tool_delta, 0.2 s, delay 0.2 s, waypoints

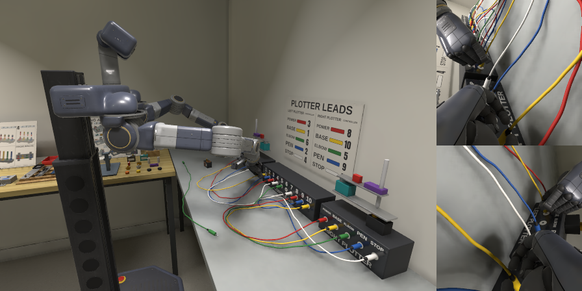R 202 446 1015, 56 82 6, -30 13 95, 6, tips 18 32 106, 18 62 108, 6 43 72, -10 39 62, -22 40 56. L 139 445 1220, 49 86 17, -30 -2 95, 6, tips 18 -31 107, 18 -62 108, 7 -43 73, -10 -40 65, -21 -39 59. Base. Camera 486, 0 27 96, 100 1 0

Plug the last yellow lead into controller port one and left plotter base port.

R500500500500500500494t500505500i500496500m500500502r500501504l501499503 L500500500500500500494t499495499i500504500m500500501r500500501l500500501 B500500500
